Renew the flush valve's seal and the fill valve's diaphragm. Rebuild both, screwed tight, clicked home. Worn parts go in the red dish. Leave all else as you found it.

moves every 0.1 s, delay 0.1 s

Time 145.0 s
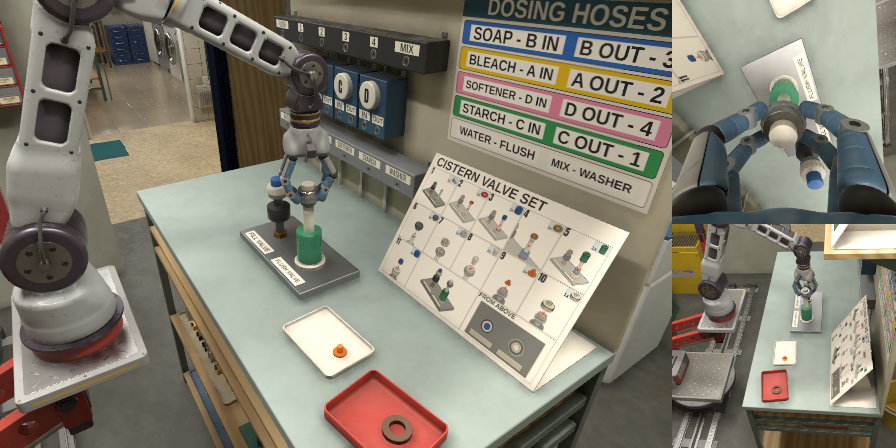C530 R484601471500600500402500479034t519474646i518524646m482524646r482475646e406501432

R499505500i501482494m501483495r501516495
R500505500i501482494m501483495r501516495
R500505500i501483494m501483495r501516495
R500504500i501483495m501483495r501516495
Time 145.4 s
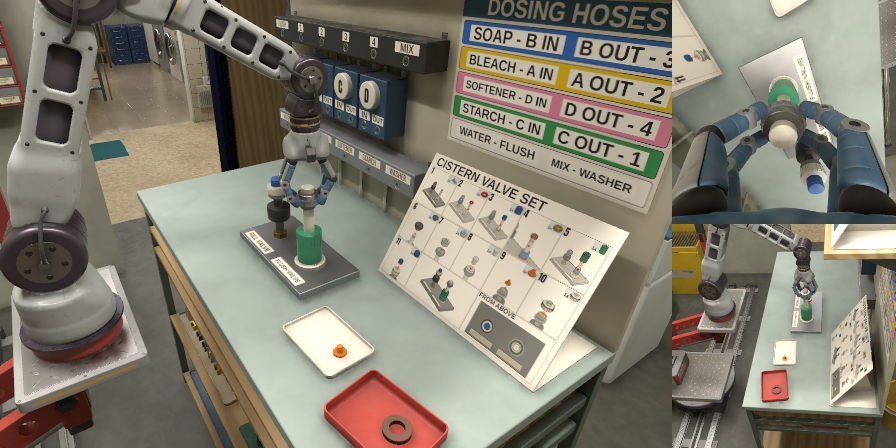C530 R484603471500600500402500479034t519474646i518524646m482524646r482475646e407501432

Ri501482494m501483494r501516495
R500500500t499514496i501480494m501481494r501519494
Ri501480494m501481494r501519494
Ri501480494m501481494r501519494
Ri501480494m501481494r501519494
Ri501480493m501481494r501519494
Ri501480493m501481494r501519494
R500500500500507500500t499511496i501484495m501484495r501515495
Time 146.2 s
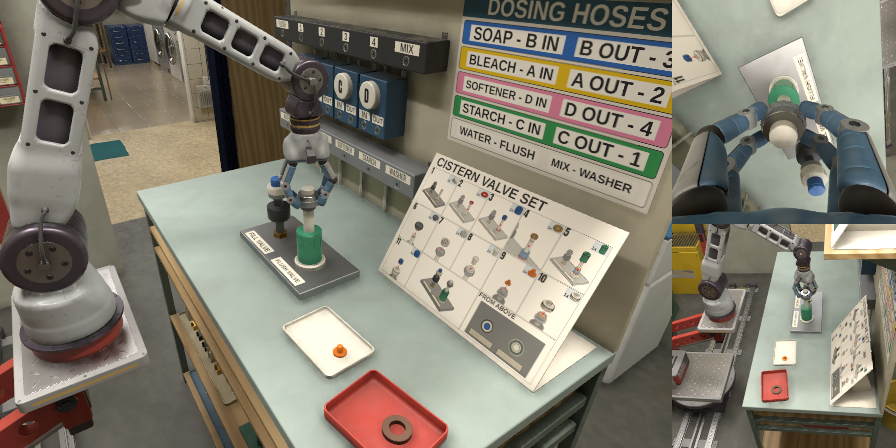C530 R484604471500600500402500479034t519474646i518524646m482524646r482475646e407501432

R500500500500520500500t499511497i501484496m501485496r501514496
R500500501500536500500i501485496m501485496r501514496
R500500501500551500500t500511497i501485496m501486496r501514496
R500500501500560500500i501485496m501486496r501513497
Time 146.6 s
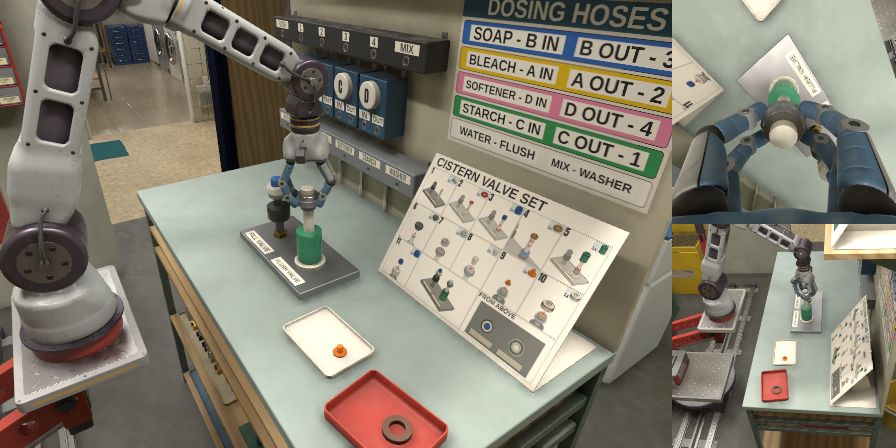C530 R484604471500600500401500513034t518474646i518525647m482525646r482475646e407501432

R501500501500563500500t500512496i501483495m501484495r501515496
R501500501500563500500t499513496i501481494m501482494r501517495
R501500500500563500500t499515495i501480493m501480493r501519493
R501500500500564500500i501480493m501481494r501519494
